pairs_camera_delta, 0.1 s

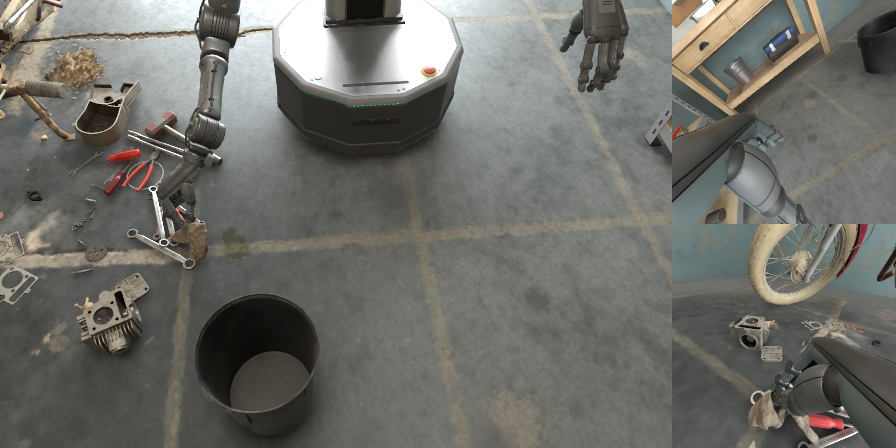R -397 -5 1342, 14 88 46, -94 26 -21, 0, tips 22 50 149, 30 63 150, 8 57 149, -12 52 67, -26 50 60. L 537 -357 1142, 0 57 82, -8 -82 57, 114, tips 18 13 147, 25 -124 148, 5 -125 149, -15 -125 145, -33 -123 122. Camera 1208, 0 -57 -82

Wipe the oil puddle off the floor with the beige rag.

R: position x=+40 y=+35 z=+42 rotation rx=+10.6 ry=-0.4 rz=+2.1 grip=+1 thumb thumb_x=-1 thumb_y=+26 thumb_z=-11 index index_x=-6 index_y=-17 index_z=-6 middle middle_x=-2 middle_y=-11 middle_z=-6 ring ring_x=+0 ring_y=+0 ring_z=+0 little little_x=+1 little_y=+0 little_z=+0 | L: position x=+0 y=+0 z=+0 rotation rx=-0.1 ry=+0.0 rz=+0.0
